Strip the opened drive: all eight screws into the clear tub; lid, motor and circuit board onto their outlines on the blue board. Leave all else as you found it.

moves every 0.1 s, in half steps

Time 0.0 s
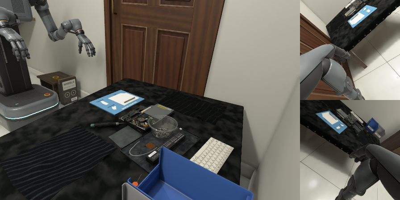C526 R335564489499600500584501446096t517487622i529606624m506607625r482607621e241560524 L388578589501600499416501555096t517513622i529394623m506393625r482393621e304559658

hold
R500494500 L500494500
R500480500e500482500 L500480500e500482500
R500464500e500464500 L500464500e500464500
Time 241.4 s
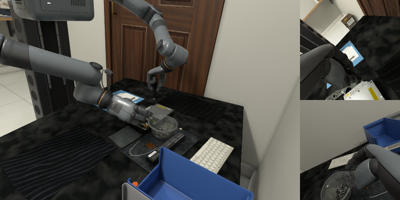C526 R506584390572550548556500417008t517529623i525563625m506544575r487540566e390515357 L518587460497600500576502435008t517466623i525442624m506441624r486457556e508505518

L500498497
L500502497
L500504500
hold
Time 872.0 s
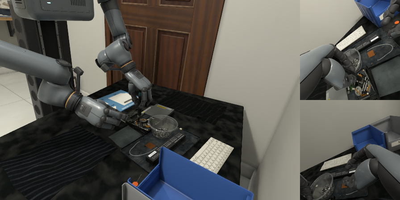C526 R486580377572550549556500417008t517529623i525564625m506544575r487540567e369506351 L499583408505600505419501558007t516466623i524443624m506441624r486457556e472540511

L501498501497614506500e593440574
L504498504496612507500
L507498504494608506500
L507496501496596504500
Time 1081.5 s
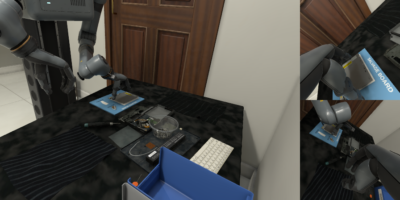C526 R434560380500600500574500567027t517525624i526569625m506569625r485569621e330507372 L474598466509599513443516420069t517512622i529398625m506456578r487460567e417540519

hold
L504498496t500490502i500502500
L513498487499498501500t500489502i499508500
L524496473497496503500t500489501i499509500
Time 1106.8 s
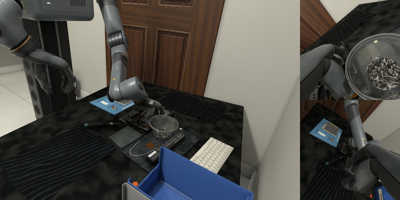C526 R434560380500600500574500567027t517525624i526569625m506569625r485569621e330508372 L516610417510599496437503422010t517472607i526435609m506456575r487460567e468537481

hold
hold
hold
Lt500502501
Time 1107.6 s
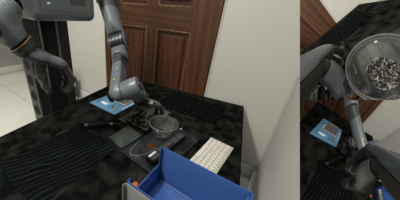C526 R434560380500600500574500567027t517525624i526569625m506569625r485569621e330508372 L516610417510599496437503422011t517473608i526435609m506456575r487460567e468537481

L501494507
L503496514t500499500
L503498517
L503500514t500499499
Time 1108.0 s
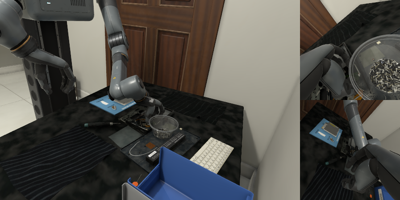C526 R434560380500600500574500567027t517525624i526569625m506569625r485569621e330508372 L517610419511599496437503422012t517474608i526435609m506456575r487460567e468538484

L501502507
L501502501
hold
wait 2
L500502500
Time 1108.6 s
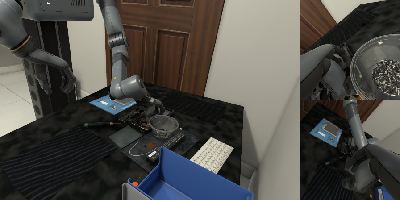C526 R434560380500600500574500567027t517525624i526569625m506569625r485569621e330508372 L517610420511599496437503422011t517473607i526435609m506456575r487460567e468538484

hold
hold
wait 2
L503500500
L504500501
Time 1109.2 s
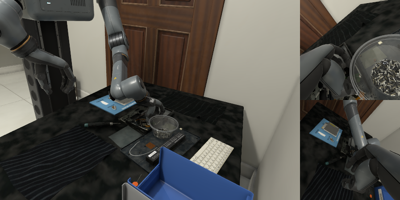C526 R434560380500600500574500567027t517525624i526569625m506569625r485569621e330508372 L517610420511599496437503422011t517473607i526435609m506456575r487460567e468538484

L506500503
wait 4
L500502500
hold
hold
hold
L501500501
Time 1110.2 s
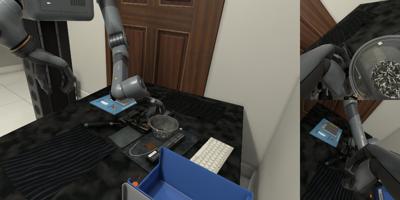C526 R434560380500600500574500567027t517525624i526569625m506569625r485569621e330508372 L518610420511599496437503422011t517473607i526435609m506456575r487460567e468538484

L503500503
L506500503t501500501
hold
hold
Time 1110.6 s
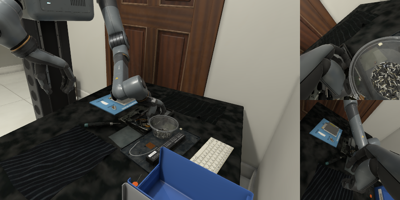C526 R434560380500600500574500567027t517525624i526569625m506569625r485569621e330508372 L519610421510599496437503422011t518473608i526435609m506456575r487460567e469538485

hold
hold
L501502501t500501500
hold
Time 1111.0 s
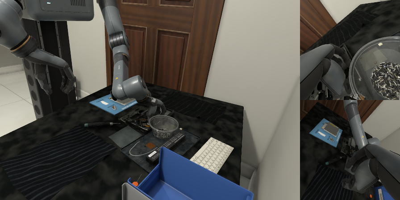C526 R434560380500600500574500567027t517525624i526569625m506569625r485569621e330508372 L519610421511599496437503422011t518473608i526435609m506456575r487460567e469538485

Lt499501500
hold
hold
hold
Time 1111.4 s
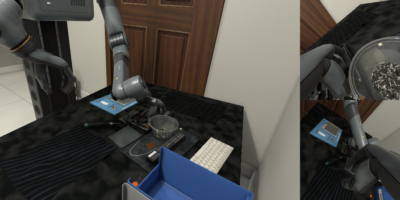C526 R434560380500600500574500567027t517525624i526569625m506569625r485569621e330508372 L519610421511599496437503422011t517473607i526435609m506456575r487460567e469538485

hold
hold
Lt500500501
hold
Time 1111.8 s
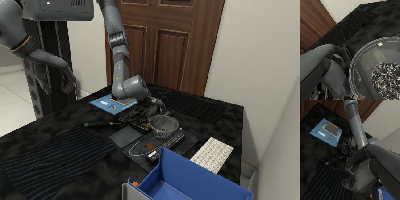C526 R434560380500600500574500567027t517525624i526569625m506569625r485569621e330508372 L519610421510599496437503422011t517473607i526435609m506456575r487460567e469538485

hold
hold
hold
hold
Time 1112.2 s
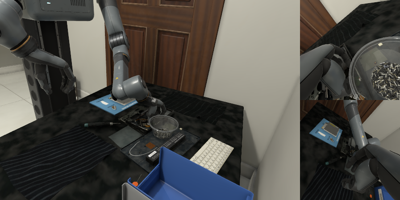C526 R434560380500600500574500567027t517525624i526569625m506569625r485569621e330508372 L519610421510599496437503422011t517473608i526435609m506456575r487460567e469538485

hold
hold
hold
hold
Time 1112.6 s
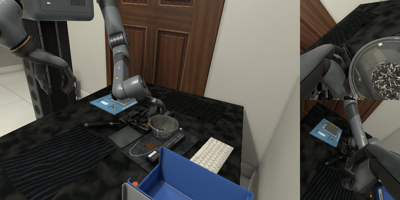C526 R434560380500600500574500567027t517525624i526569625m506569625r485569621e330508372 L519610421510599496437503422011t517473608i526435609m506456575r487460567e469538485

hold
Lt499500500
hold
hold
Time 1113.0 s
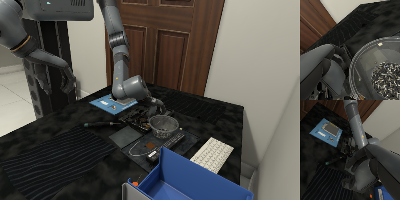C526 R434560380500600500574500567027t517525624i526569625m506569625r485569621e330508372 L519610421510599496437503422011t517473608i526435609m506456575r487460567e469538485

Lt500501500
hold
hold
hold
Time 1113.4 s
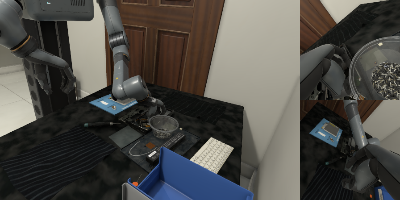C526 R434560380500600500574500567027t517525624i526569625m506569625r485569621e330508372 L519611421510599496437503422011t517473607i526435609m506456575r487460567e469538485

Lt500501501
hold
hold
hold
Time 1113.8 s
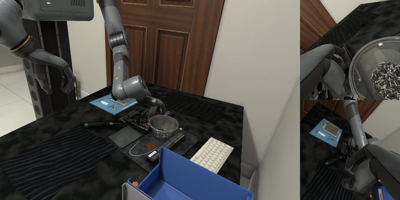C526 R434560380500600500574500567027t517525624i526569625m506569625r485569621e330508372 L519610421510599496437503422011t517473607i526435609m506456575r487460567e469538485

hold
hold
hold
hold
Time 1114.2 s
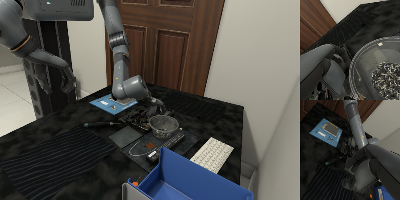C526 R434560380500600500574500567027t517525624i526569625m506569625r485569621e330508372 L519610421510599496437503422011t517473607i526435609m506456575r487460567e469538485

hold
hold
hold
hold
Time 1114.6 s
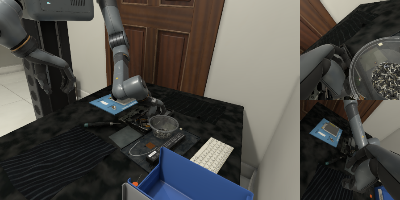C526 R434560380500600500574500567027t517525624i526569625m506569625r485569621e330508372 L519610421510599496437503422011t517473607i526435609m506456575r487460567e469538485

hold
Lt501501501
hold
hold
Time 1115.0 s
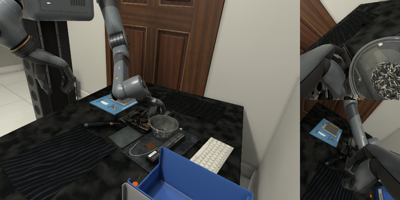C526 R434560380500600500574500567027t517525624i526569625m506569625r485569621e330508372 L519610421510599496437503422011t518473608i526435609m506456575r487460567e469538485

hold
hold
Lt500501501
hold
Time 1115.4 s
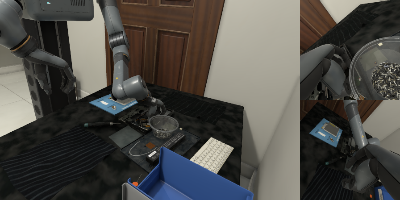C526 R434560380500600500574500567027t517525624i526569625m506569625r485569621e330508372 L519610421510599496437503422011t518473608i526435609m506456575r487460567e469538485

hold
hold
Lt499501500
hold
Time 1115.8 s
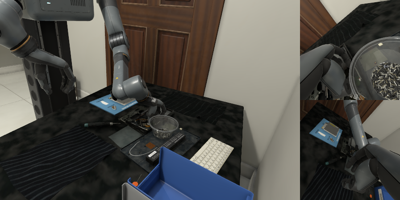C526 R434560380500600500574500567027t517525624i526569625m506569625r485569621e330508372 L519610421510599496437503422011t518473608i526435609m506456575r487460567e469538485

L500500500t499507501i500494500
L500496500t499509502i501493500
L500494500500506500500t499509501e509500508
L503496497500512497500
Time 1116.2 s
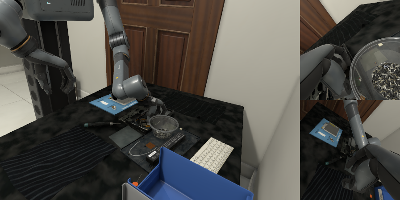C526 R434560380500600500574500567027t517525624i526569625m506569625r485569621e330508372 L519610421510599496436503424022t516481609i526428609m506456575r487460567e469538486

L503496494500520497500t501499499
L503496494500528497500t501497499
L506496494500532497500
L506498494500532497500
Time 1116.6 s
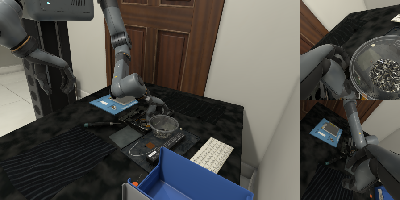C526 R434560380500600500574500567027t517525624i526569625m506569625r485569621e330507372 L520609420512599494422505437022t517480608i526428609m506456575r487460567e471539491

L504498493500528497500
L506498491499526496500
L506498491500520497500
L504502493
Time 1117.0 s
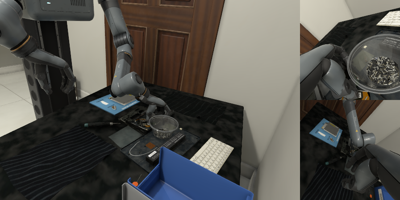C526 R434560380500600500574500567027t517525624i526569625m506569625r485569621e330507372 L521609418513599492412507453021t517480608i526428609m506456575r487460567e473539495

L506504494
L501504496
L500504497
L500502500
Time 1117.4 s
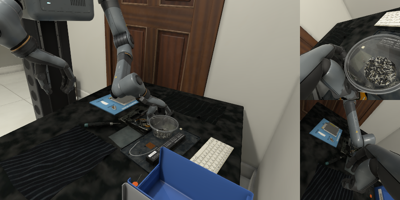C526 R434560380500600500574500567027t517525624i526569625m506569625r485569621e330507372 L521610417513599492412507454021t517480608i526428609m506456575r487460567e473538494

hold
hold
hold
L500502500
hold
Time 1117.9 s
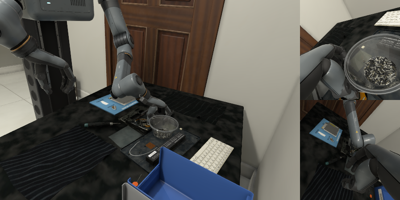C526 R434560380500600500574500567027t517525624i526569625m506569625r485569621e330507372 L521610417513599492412507454021t517480608i526428609m506456575r487460567e473538494

L500502500
hold
hold
hold
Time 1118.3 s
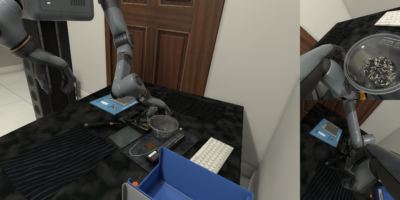C526 R434560380500600500574500567027t517525624i526569625m506569625r485569621e330507372 L521610417513599492412507454021t517480608i526428609m506456575r487460567e473538494

hold
hold
hold
L500502500
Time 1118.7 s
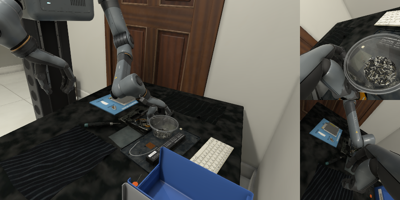C526 R434560380500600500574500567027t517525624i526569625m506569625r485569621e330507372 L521610417513599492412507454021t517480608i526428609m506456575r487460567e473538494

hold
hold
hold
L501502501
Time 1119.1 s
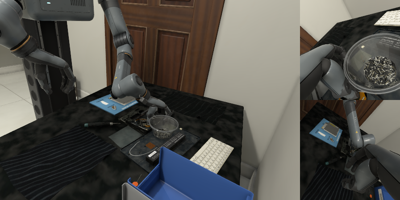C526 R434560380500600500574500567027t517525624i526569625m506569625r485569621e330507372 L521610417513599491412507454021t517480608i526428609m506456575r487460567e473538494

L503502503
L504502504
L504502504
L504502504t500499500
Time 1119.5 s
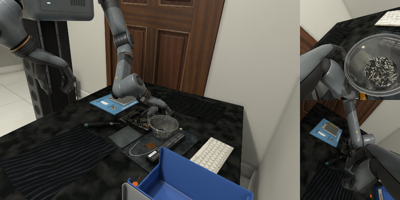C526 R434560380500600500574500567027t517525624i526569625m506569625r485569621e330507372 L522610418513599491412507454021t517480608i526428609m506456575r487460567e474538494

L504502504
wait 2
L501500501
hold
Lt500501501
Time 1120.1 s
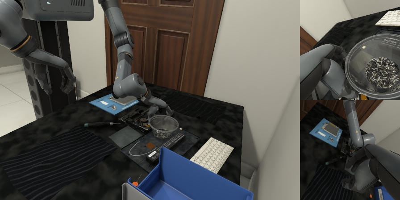C526 R434560380500600500574500567027t517525624i526569625m506569625r485569621e330507372 L522610418513599491412507454020t517479607i526428609m506456575r487460567e474538495

hold
L500496500
L499494499497502500500e509498506
L496494493494504503500
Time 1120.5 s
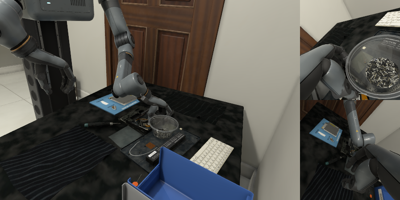C526 R434560380500600500574500567027t517525624i526569625m506569625r485569621e330507372 L522609418512599490411506454021t517479608i526428609m506456575r487460567e474538496

L491496486490504507500
L490502482490504510500t500500499
L490504482493504507500
L494506489
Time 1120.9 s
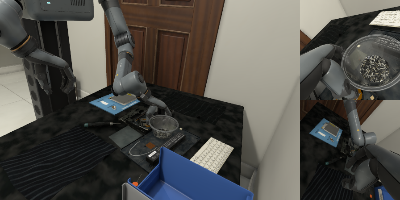C526 R434560380500600500574500567027t517525624i526569625m506569625r485569621e330507372 L520610414506599484410499457021t517479607i526428609m506456575r487460567e474538496

L499506496
L500504500
hold
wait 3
L501502501
